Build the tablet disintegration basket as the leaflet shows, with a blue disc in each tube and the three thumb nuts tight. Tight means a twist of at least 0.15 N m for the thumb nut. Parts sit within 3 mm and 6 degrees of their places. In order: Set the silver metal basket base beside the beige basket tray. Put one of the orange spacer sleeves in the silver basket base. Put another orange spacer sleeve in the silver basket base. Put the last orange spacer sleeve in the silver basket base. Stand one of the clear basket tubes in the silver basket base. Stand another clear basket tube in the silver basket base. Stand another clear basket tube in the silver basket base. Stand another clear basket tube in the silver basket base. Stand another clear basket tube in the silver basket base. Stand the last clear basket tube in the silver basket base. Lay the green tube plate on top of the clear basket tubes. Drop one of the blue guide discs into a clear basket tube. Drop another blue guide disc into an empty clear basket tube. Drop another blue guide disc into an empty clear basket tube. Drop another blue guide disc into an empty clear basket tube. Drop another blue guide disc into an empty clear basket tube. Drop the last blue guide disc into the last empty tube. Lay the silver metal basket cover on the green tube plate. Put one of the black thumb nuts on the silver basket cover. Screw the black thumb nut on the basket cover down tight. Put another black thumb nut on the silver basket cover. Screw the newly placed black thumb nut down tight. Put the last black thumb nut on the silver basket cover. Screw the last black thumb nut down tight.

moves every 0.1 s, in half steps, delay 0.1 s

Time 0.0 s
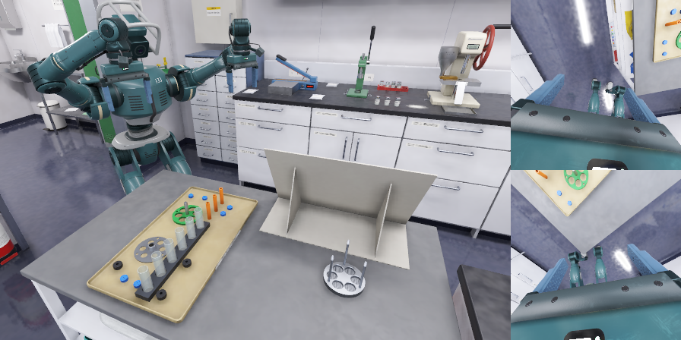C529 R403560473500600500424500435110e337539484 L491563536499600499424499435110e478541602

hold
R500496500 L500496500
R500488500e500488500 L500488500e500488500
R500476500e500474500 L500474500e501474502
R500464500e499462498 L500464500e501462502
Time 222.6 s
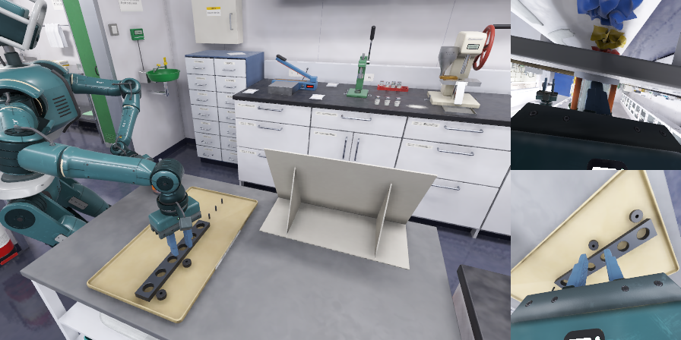C529 R453631384500600500431500428031e380559385 L405639487577539450555499584000e363570572

hold
hold
hold
R507514501502498499500
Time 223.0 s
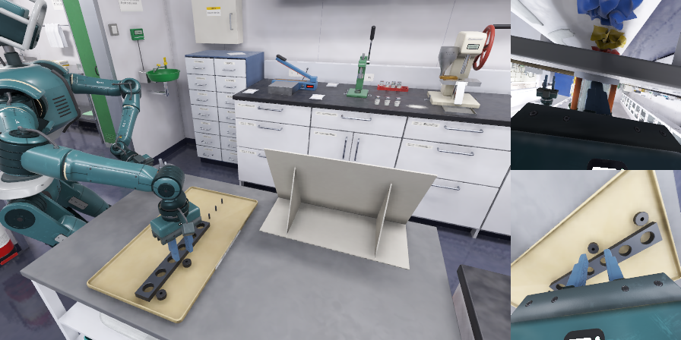C529 R453632384500600500431500427031e380559385 L405639487577539450555499584000e363570572

R510530502
R508538503
R505536502
R502532499
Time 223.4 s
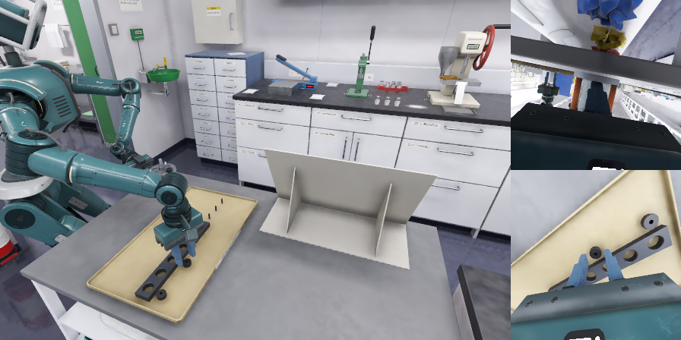C529 R454639384500600500432500427031e383561387 L405639487577539450555499584000e363570572

R502528499
R502518499
hold
hold
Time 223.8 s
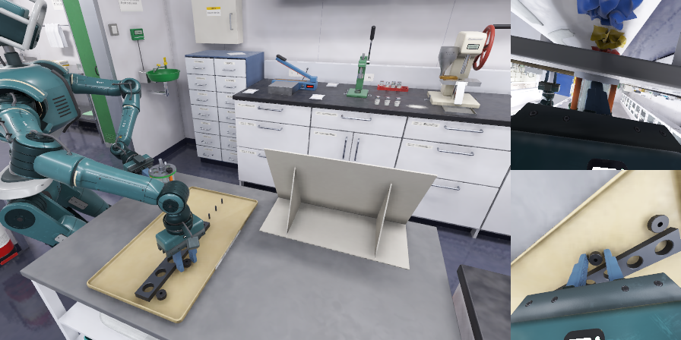C529 R454643384500600500432501427031e384562388 L405639487577539450555499584000e363570572

R502502499500500500488
hold
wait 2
R501500502
R501486502500500500495
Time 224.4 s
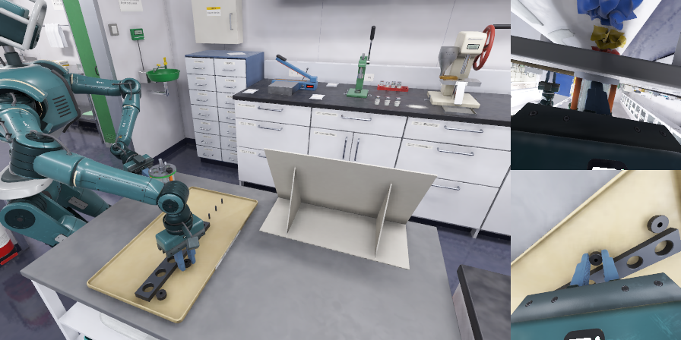C529 R454643384500600500432501427022e384562388 L405639487577539450555499584000e363570572

R503466501500498500500
R503438501500492500500
R499416507501486502500
R491410527501478502500
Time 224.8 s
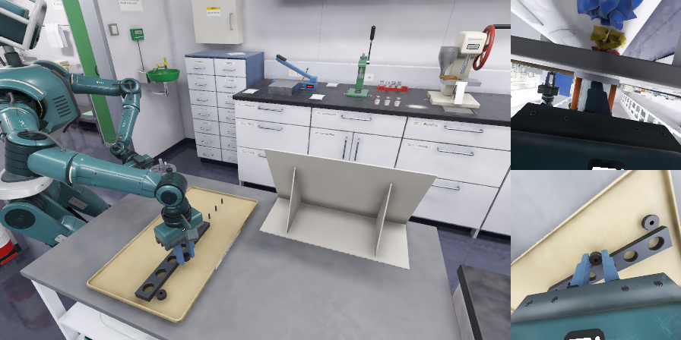C529 R454635385501600500434501425022e382560386 L405639487577539450555499584000e363570572

R483416551501470502500
R477432570500466500500
R473446583498462501500
R469458592499458503500
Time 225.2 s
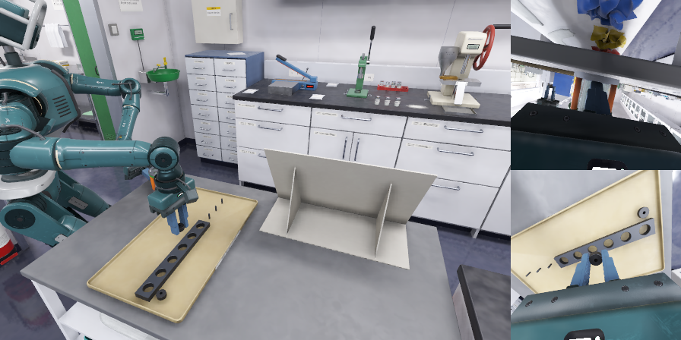C529 R450615396501600500453501412022e375556381 L405639487577539450555499584000e363570572

R467466598501454502500
R465474599501452502500
R466480600501450502500e511490508
R467484602501448502500e518488513
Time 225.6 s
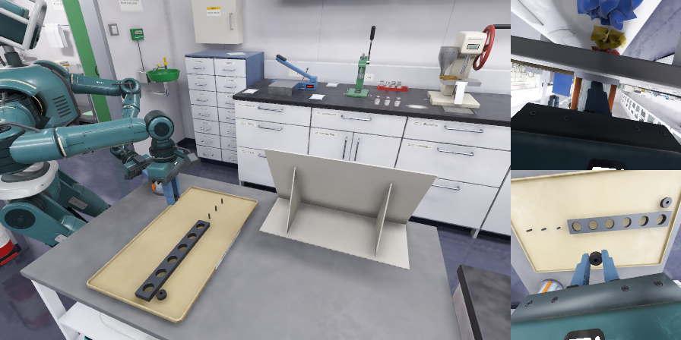C529 R442608417501600500486500401022e376554381 L405639487577539450555499584000e363570572

R465486603501446502500e523490519
R464490601501446502500e526492520
R467490602501448502500
R467494602501448502500
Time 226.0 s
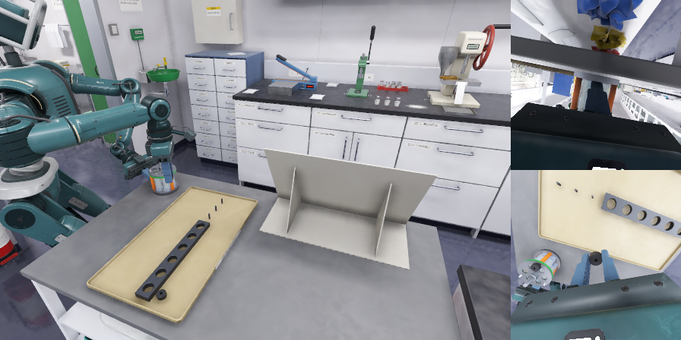C529 R435605436501600500521500402022e380553384 L405639487577539450555499584000e363570572

R465496603501448502500
R465498603501450502500
R464500601500452500500
R464504601502452499500e545486558
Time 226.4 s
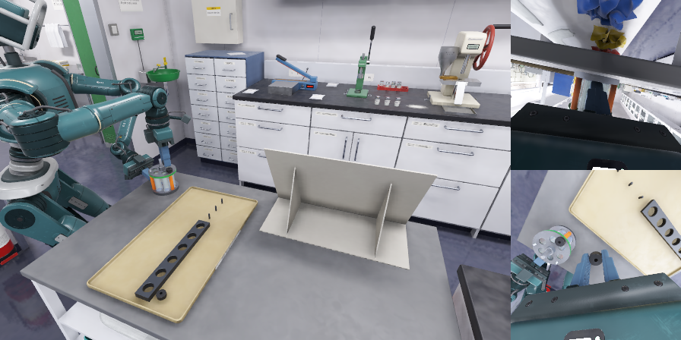C529 R426603460500600500559500420022e391551396 L405639487577539450555499584000e363570572

R466506600503456501500
R467510602501460502500
R467518598500462500500
R474536581500466500500
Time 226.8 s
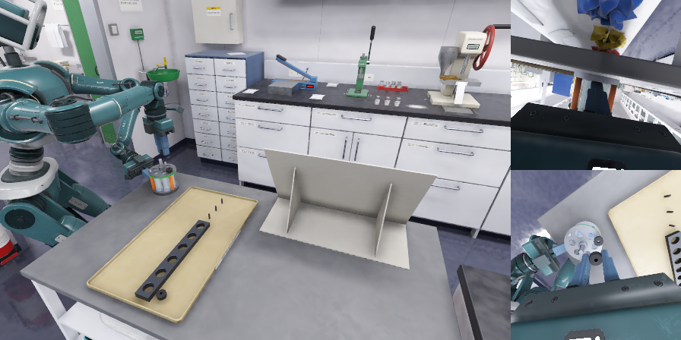C529 R419604479500600500580500440022e399549407 L405639487577539450555499584000e363570572

R481552559503472501500
R491556531503482501500
R500544509500490500500
R502526499500496500500
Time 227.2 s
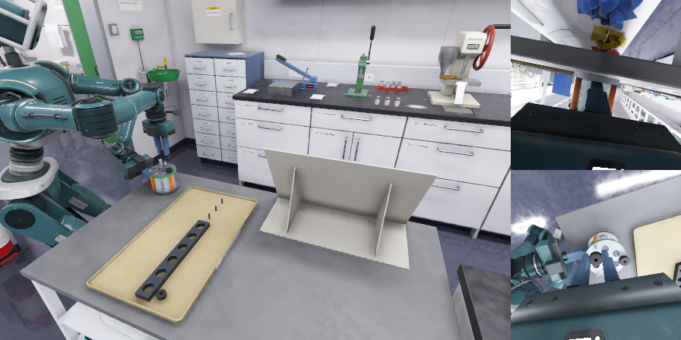C529 R414613493500600500591500458022e404553418 L405639487577539450555499584000e363570572

hold
hold
hold
R504508500
